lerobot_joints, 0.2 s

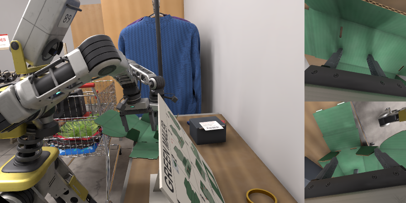R joints 116 5 -113 101 107 -61 14, 381 57 81, 12 10 -99, -96 28 -9, 105. L joints 104 41 -117 95 -77 76 35, 452 207 27, -8 2 -100, -25 -97 0, 70. Torso joints 375. Base. Camera 431 -794 423, 1 96 -27, 100 -3 -7
{"right_j1.pos": 116.3, "right_j2.pos": 4.5, "right_j3.pos": -113.5, "right_j4.pos": 100.6, "right_j5.pos": 107.0, "right_j6.pos": -60.6, "right_j7.pos": 14.4, "right_grip.pos": 95, "left_j1.pos": 104.3, "left_j2.pos": 40.8, "left_j3.pos": -116.7, "left_j4.pos": 95.4, "left_j5.pos": -77.5, "left_j6.pos": 75.9, "left_j7.pos": 35.4, "left_grip.pos": 64, "t1.pos": 375.0, "forward.pos": 0.0, "left.pos": 0.0, "turn_left.pos": 0.0}

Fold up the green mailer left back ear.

{"right_j1.pos": 116.5, "right_j2.pos": 5.2, "right_j3.pos": -113.9, "right_j4.pos": 97.6, "right_j5.pos": 105.5, "right_j6.pos": -61.8, "right_j7.pos": 11.6, "right_grip.pos": 94, "left_j1.pos": 102.3, "left_j2.pos": 40.0, "left_j3.pos": -117.6, "left_j4.pos": 94.1, "left_j5.pos": -77.9, "left_j6.pos": 74.8, "left_j7.pos": 34.5, "left_grip.pos": 64, "t1.pos": 373.5, "forward.pos": 0.1, "left.pos": 0.0, "turn_left.pos": 0.0}
